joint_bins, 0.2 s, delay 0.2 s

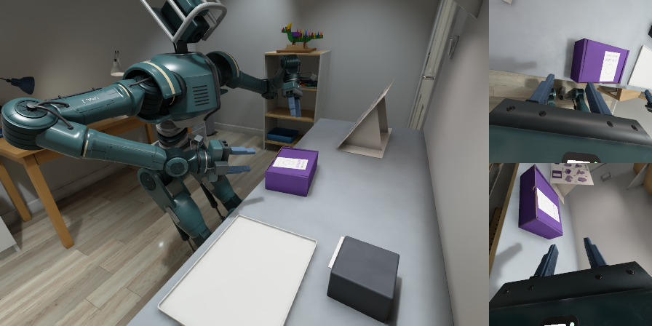R joints 57 96 -94 138 -112 -15 -85, 366 -204 945, 67 72 -20, 26 2 97, 50. L joints 45 56 -28 128 82 -97 55, 401 205 971, 25 -34 -91, -7 -94 33, 60. Torso joints 345. Base. Camera 640 -808 1278, -38 80 -46, 91 41 -3

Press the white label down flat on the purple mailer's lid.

done
